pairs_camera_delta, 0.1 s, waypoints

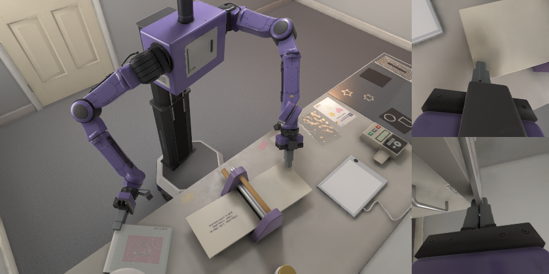R -324 335 976, -12 77 -63, -2 -64 -77, 8. L 334 107 1071, 7 94 33, -99 10 -7, 0. Camera 1832, 0 -63 -78

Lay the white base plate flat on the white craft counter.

R: position x=+3 y=+4 z=+0 rotation rx=+0.1 ry=+0.0 rz=+0.0 grip=-8 | L: position x=+0 y=+14 z=+18 rotation rx=+1.4 ry=-0.4 rz=+0.6
